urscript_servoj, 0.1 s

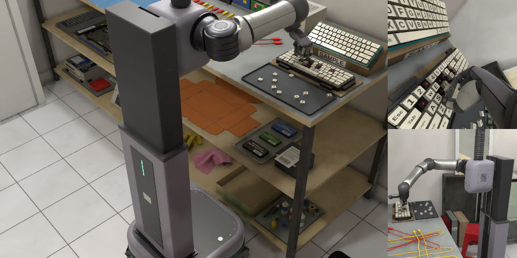R joints 97 13 58 69 -94 -95 145, 553 -105 47, -1 0 -100, -1 -100 0, 6, tips 14 26 90, 15 50 91, 5 38 53, -8 36 47. Torso joints 800. Base. Camera -784 -1043 976, 50 60 -62, 75 -66 -4
servoj([1.6874, 0.2228, 1.0185, 1.2009, -1.6357, -1.6545, 2.5282])
rq_move(237)
set_thumb([0.014, 0.026, 0.090])
set_index([0.015, 0.050, 0.091])
set_middle([0.005, 0.038, 0.053])
set_ring([-0.008, 0.036, 0.047])
set_torso([0.800])
set_base([0.000, 0.000, 0.0000])

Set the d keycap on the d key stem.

servoj([1.6687, 0.1964, 1.0212, 1.1462, -1.6239, -1.6656, 2.5450])
rq_move(255)
set_thumb([0.015, 0.031, 0.087])
set_index([0.016, 0.045, 0.088])
set_ring([-0.008, 0.035, 0.047])
